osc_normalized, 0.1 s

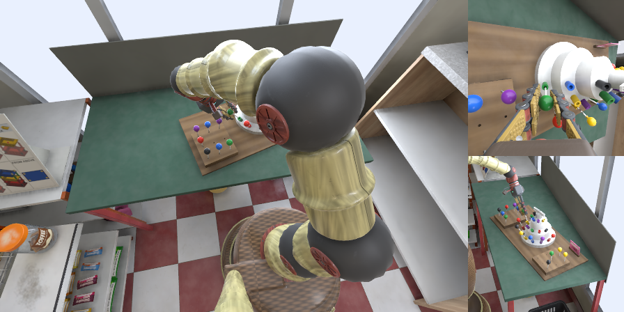R 559 138 123, 27 -49 -83, 24 -80 55, 21. Camera 39 187 721, 47 -5 -88, -11 -99 0

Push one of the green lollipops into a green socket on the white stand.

[0.008, -0.014, -0.034, 0.000, 0.000, 0.000, 0.81]
